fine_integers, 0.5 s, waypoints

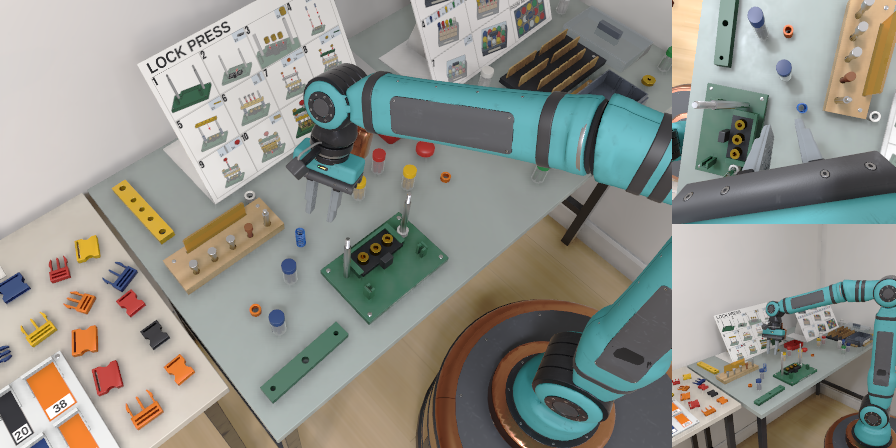R 597 45 110, -1 30 -95, 100 5 0, 31. Camera 304 525 949, 26 -47 -84, -88 -48 0
59697,4531,10965,-19962,-21064,-3133,3070

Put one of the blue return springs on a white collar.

62759,6436,8765,-8895,-27735,-1097,3070
